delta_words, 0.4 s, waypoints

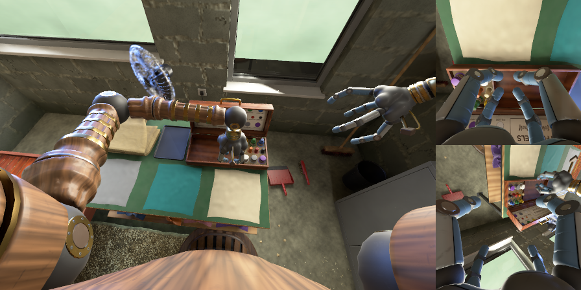R 479 494 420, -53 83 17, -51 -47 72, 156, tips 0 -88 179, 89 0 179, 0 88 179, -88 0 179. L 62 734 398, 1 100 0, -75 1 -66, 39, tips 0 29 179, 29 0 179, 0 -29 179, -29 0 179. Camera 1708, 0 85 53, 100 0 0

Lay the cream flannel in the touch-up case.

R left 25 down 33 near 17 tipnear 1 tipright 7 close 11t500504500i494500500m500493500r508500500 L left 18 down 6 near 28 tipaway 0 open 3t500500500i501500500m500499500r499500500
